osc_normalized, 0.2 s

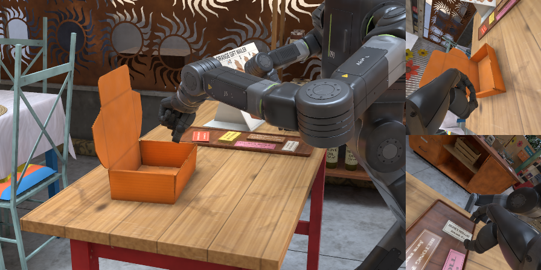R 88 -338 80, -2 1 -100, -90 45 2, 49, tips 15 15 124, 23 78 126, 6 79 125, -10 40 66, -22 39 59. L 486 75 174, 35 -7 -94, -5 99 -9, 0, tips 16 -41 106, 20 -50 107, 6 -45 63, -10 -43 56, -22 -42 51. Base. Camera 550 1334 574, -10 -95 -29, -99 11 0

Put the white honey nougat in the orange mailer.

[0.001, 0.000, -0.003, 0.000, 0.000, 0.000, -0.02, 0.000, 0.000, 0.000, 0.000, 0.000, 0.000, 0.000, 0.000, 0.000, 0.000, 0.000, 0.000, 0.000, 0.000, 0.000, 0.000, 0.000, 0.000, 0.000, 0.000, 0.000, 1.00, 0.000, 0.000, 0.000, 0.000, 0.000, 0.000, 0.000, 0.000, 0.000, 0.000, 0.000, 0.000, 0.000, 0.000, 0.000, 0.000, 0.000, 0.000]
